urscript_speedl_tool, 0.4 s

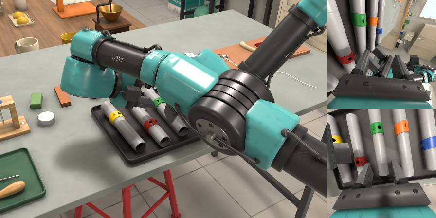R 53 548 772, -24 86 46, 88 0 48, 48. L -15 498 790, 84 39 37, 36 -92 16, 56. Camera 616, 1 57 82, 100 -2 0

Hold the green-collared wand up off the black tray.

speedl(in_tool([-0.042, 0.000, 0.074, 0.00, 0.00, 0.00]), a=5) # right
rq_move(234) # right
speedl(in_tool([0.000, 0.000, 0.000, 0.00, 0.00, 0.00]), a=5) # left
rq_move(102) # left
